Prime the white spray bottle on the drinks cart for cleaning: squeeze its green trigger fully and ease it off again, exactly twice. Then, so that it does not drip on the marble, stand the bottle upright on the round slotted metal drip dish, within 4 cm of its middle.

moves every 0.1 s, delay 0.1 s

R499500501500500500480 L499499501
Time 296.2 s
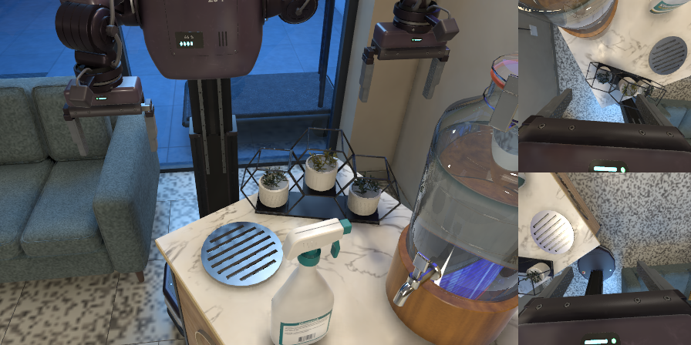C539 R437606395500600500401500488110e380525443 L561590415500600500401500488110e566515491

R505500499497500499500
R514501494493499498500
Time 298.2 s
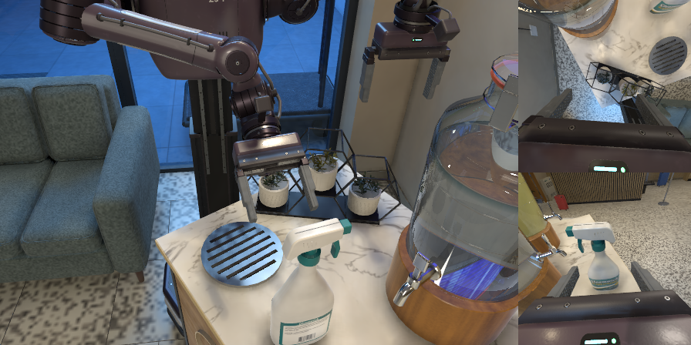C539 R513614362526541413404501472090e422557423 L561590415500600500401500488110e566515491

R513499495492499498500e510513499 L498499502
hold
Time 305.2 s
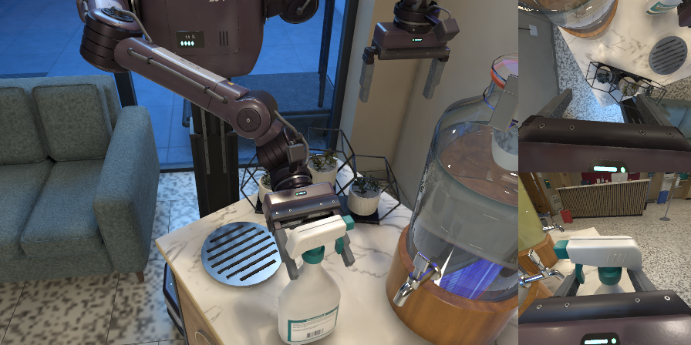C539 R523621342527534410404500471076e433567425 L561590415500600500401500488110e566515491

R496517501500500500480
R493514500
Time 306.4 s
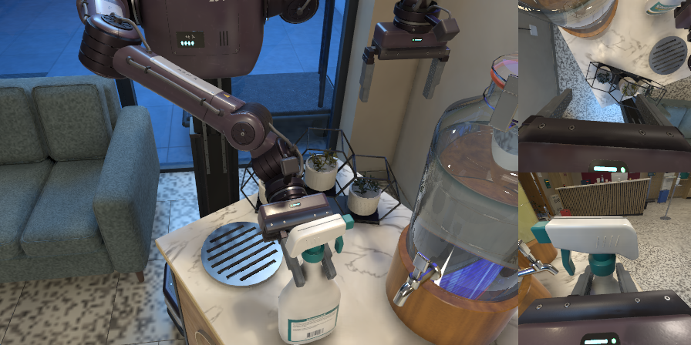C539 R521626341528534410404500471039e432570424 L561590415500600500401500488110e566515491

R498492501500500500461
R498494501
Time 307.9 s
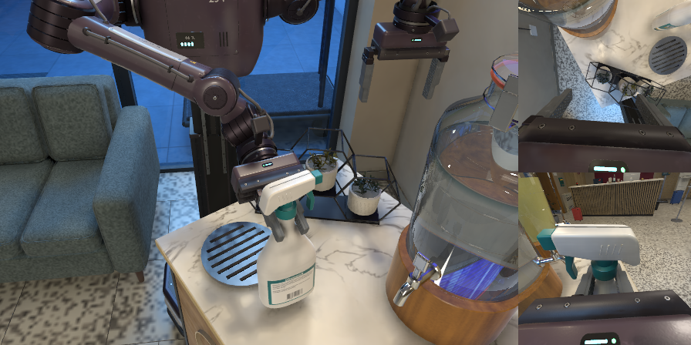C539 R509616359540534415409499458031e408554422 L560590415500600500401500488110e566515492

R474499546500491500500e467481507
R475499543500492500500e471483508
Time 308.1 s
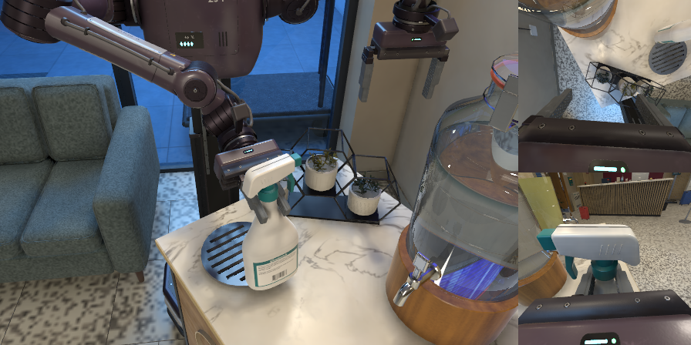C539 R503616369546534418413500452031e400549424 L561590415500600500401500488110e566515492

R477499538500493499500e477485509
R482502529500495499500e485489507
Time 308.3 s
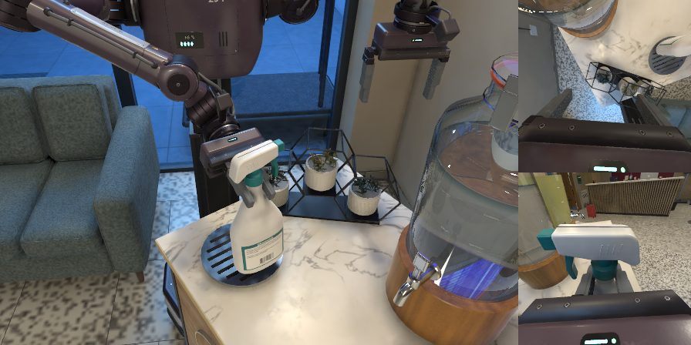C539 R498616378550535421416500446031e395546426 L561590415500600500401500488110e566515492

R488505520499496500500
R493505511
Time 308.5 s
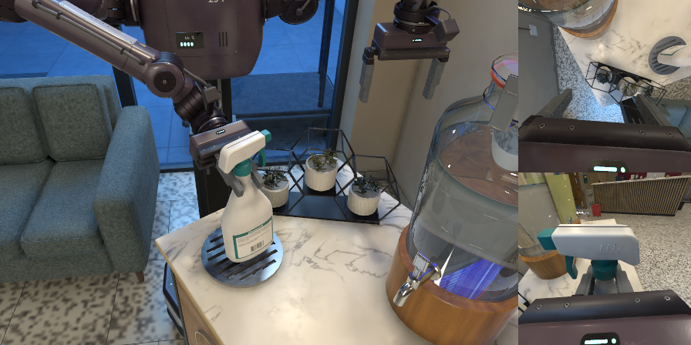C539 R494617384553534423418500443031e393544427 L561590415500600500401500488110e566515491

hold
hold
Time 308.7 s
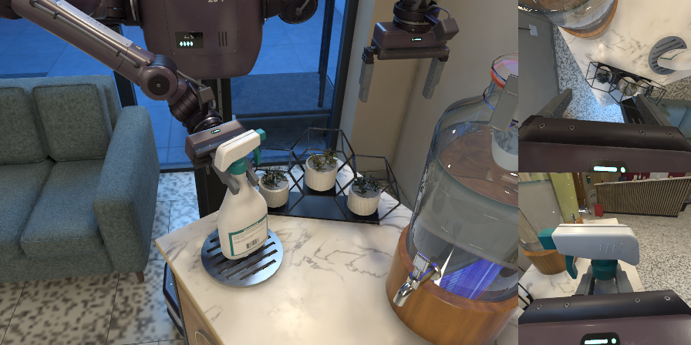C539 R493619385554534423418500443031e393544427 L561590415500600500401500488110e566515491

R499498502
hold
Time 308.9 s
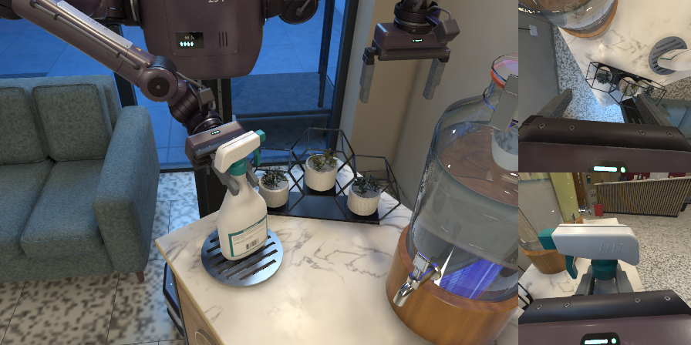C539 R494619385554534423418500443030e393544427 L561590415500600500401500488110e566515491

R498499503
R498503502
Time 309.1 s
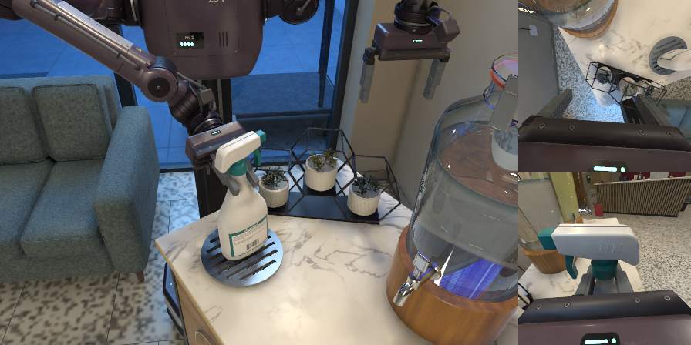C539 R494619385554534423418500442030e393544427 L561590415500600500401500488110e566515491

R498505501
R499504501
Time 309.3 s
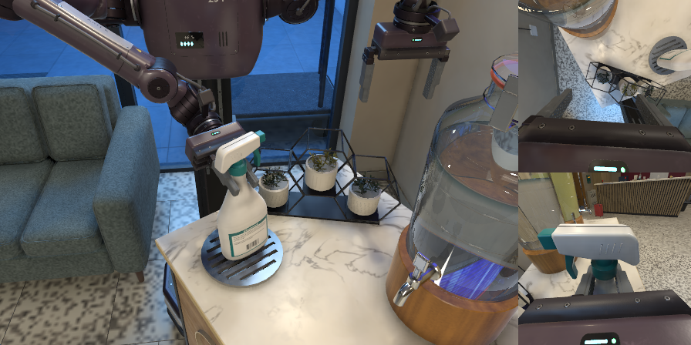C539 R493621385554534423418500443030e394545426 L561590415500600500401500488110e566515491

R499502501500500500510
R499501502
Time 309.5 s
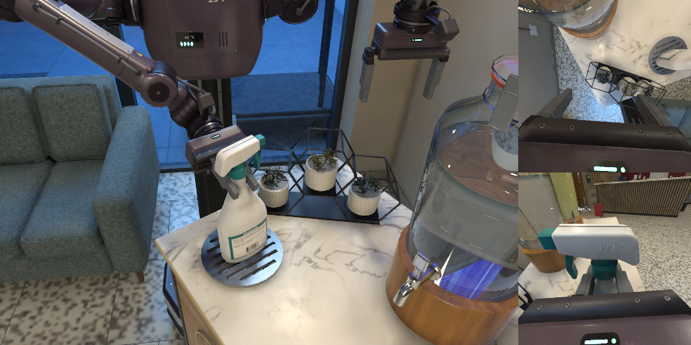C539 R494622385554534423418500443030e394545426 L561590415500600500401500488110e566515491

hold
hold
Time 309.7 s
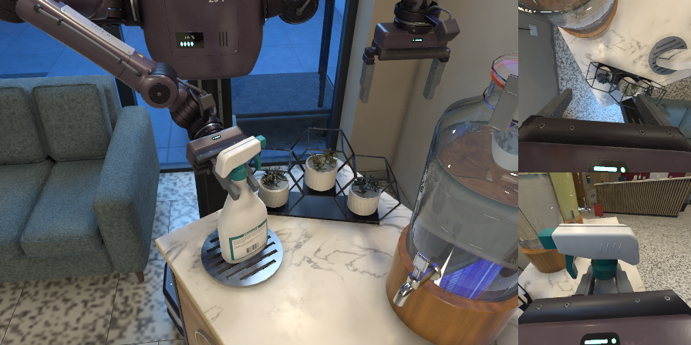C539 R494622385554534423418499443033e395545426 L561590415500600500401500488110e566515491

hold
hold
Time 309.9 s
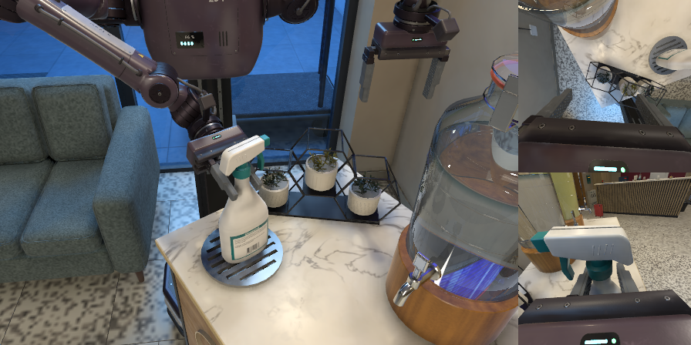C539 R494622385554534423418500443041e394545426 L561590415500600500401500488110e566515491

R495498504
R491495511e494495503
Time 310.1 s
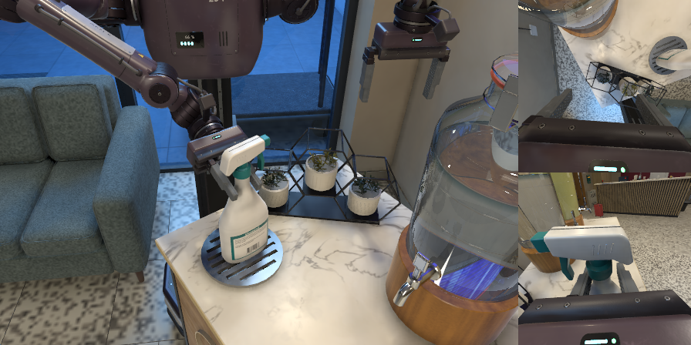C539 R494622385554534423418500443041e394545426 L561590415500600500401500488110e566515491

R485490521e488492506
R478485532e478491509
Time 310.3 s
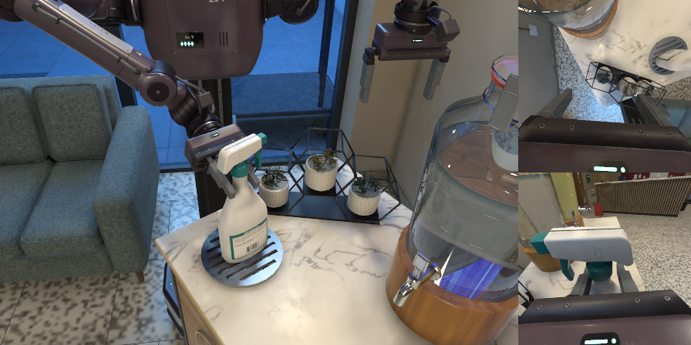C539 R491621388554534423418500443041e391543428 L561590415500600500401500488110e566515491

R473481538500500500540e471493512
R473479539500500500540e467498513
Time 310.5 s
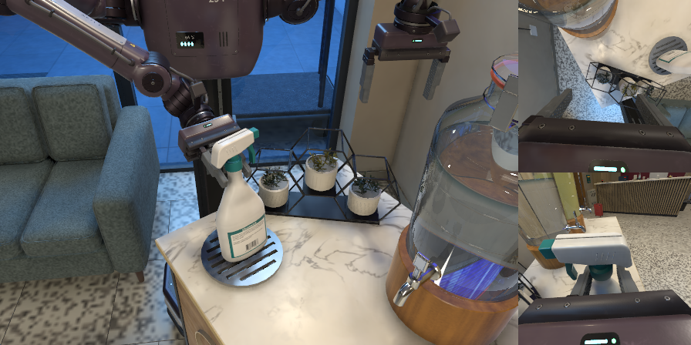C539 R486617395554534423418500443041e385541430 L561590415500600500401500488110e566515491

R478481533500500500540e470504511
R485483521499500499540
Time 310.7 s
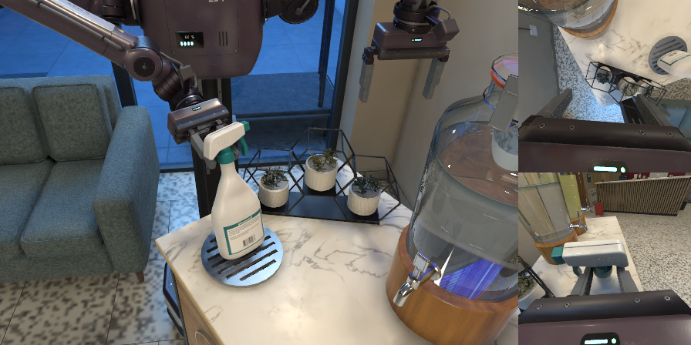C539 R481613404554535423418500442044e378542433 L561590415500600500401500488110e566515491

R492487514500500499539e491501504
R497489512e520471506
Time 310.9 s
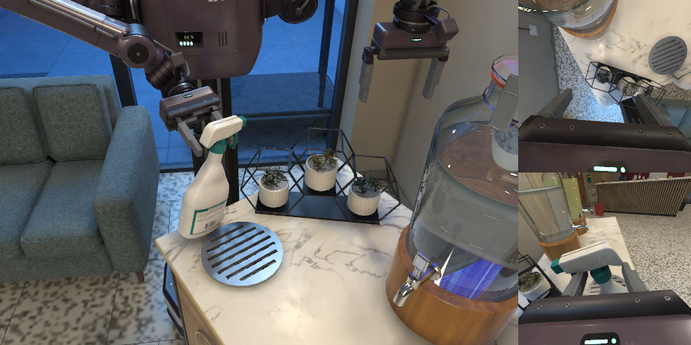C539 R478611407554534423418500442066e376542434 L560590415500600500401500488110e566515491

R498491507499501499500e530461507
Re517479505
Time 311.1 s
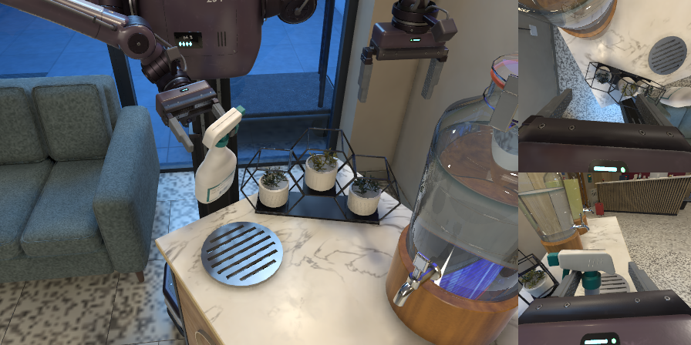C539 R476609409555535424419500442082e382533436 L560590415500600500401500488110e566515491

R501497500500501500500
hold
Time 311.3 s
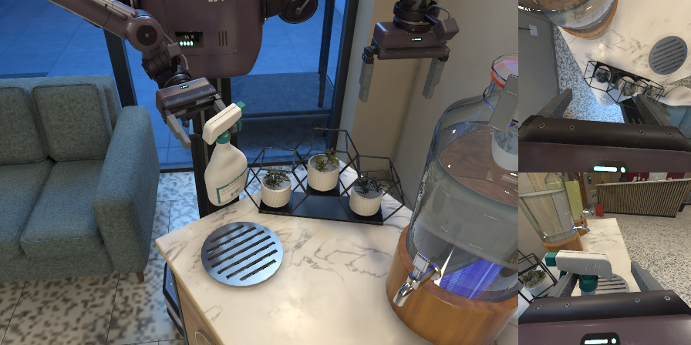C539 R477609410554534423418499442090e383533436 L561590415500600500401500488110e566515491

hold
hold
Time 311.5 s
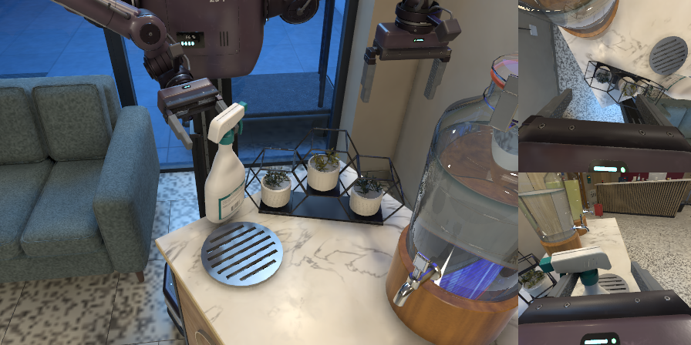C539 R477609409553535423418499443090e383533435 L561590415500600500401500488110e566515491

hold
hold
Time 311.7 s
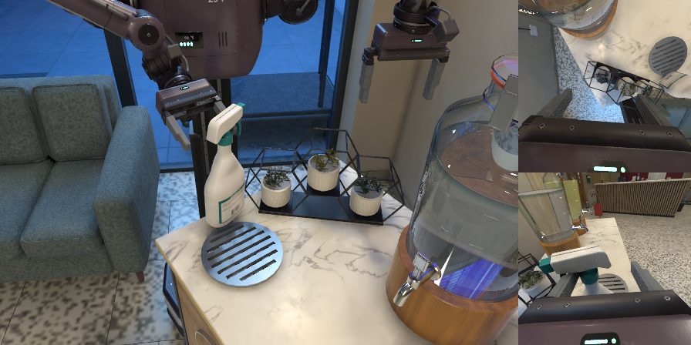C539 R476609408553534423418499443090e383533435 L560590415500600500401500488110e566515491

hold
hold
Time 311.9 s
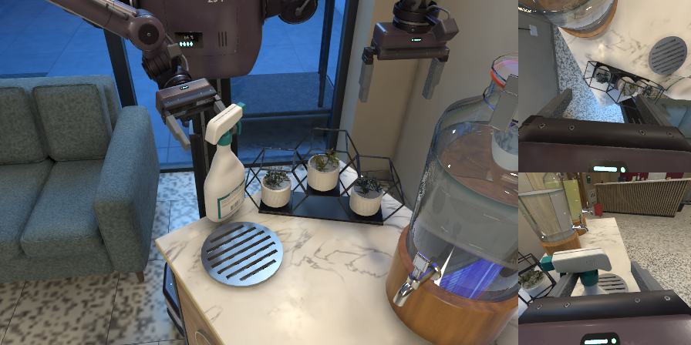C539 R476609409553535423418499443090e383533435 L561590415500600500401500488110e566515491

hold
hold
